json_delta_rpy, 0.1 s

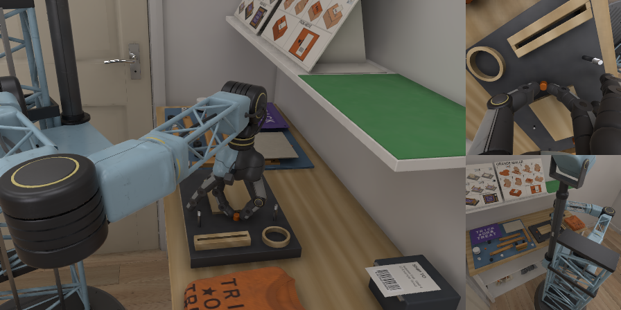R 397 431 56, 0 0 -100, -82 -57 0, 11, tips 0 -19 176, 30 110 168, 0 16 178, -30 110 168. Base. Camera 1039 -95 621, -70 55 -45, 60 80 4

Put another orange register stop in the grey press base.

{"arm": {"grip": 0.00, "thumb": {"thumb_x": 0.0, "thumb_y": -1.3, "thumb_z": -0.1}}}
